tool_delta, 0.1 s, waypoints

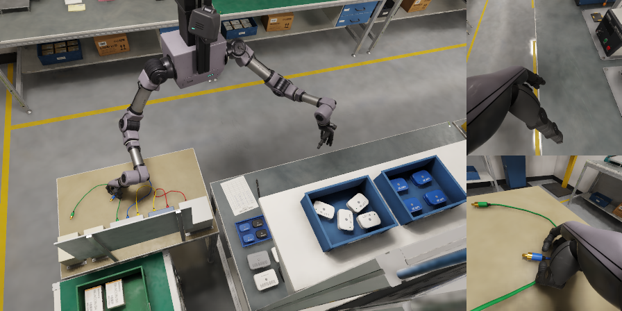R -511 1563 652, -13 91 -38, -78 15 61, 11, tips 16 28 108, 22 64 109, 5 44 74, -11 40 67, -27 37 59. L 646 1378 931, -10 83 -54, -75 -43 -51, 96, tips 15 12 123, 26 -106 124, 5 -106 125, -16 -106 122, -40 -102 103. Base. Camera 1561, 8 85 52, 100 -9 0

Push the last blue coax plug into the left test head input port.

R497500499501500499494t500505500i500495500m500500499r500499500l500500499 L500500500t500500500i500500500m500500500r500500500l500500500 B500500500
